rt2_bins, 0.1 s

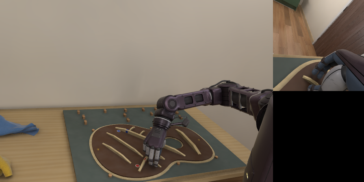R 379 -149 36, -4 4 -100, 0 100 4, 20, tips 13 22 104, 21 54 106, 6 55 105, -8 34 53, -18 33 48. Base. Camera 206 566 558, 34 -87 -35, -91 -40 13

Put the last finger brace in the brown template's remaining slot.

0 127 128 138 128 128 128 158 128 129 128 128 128 128 128 128 128 128 128 128 128 128 129 128 128 128
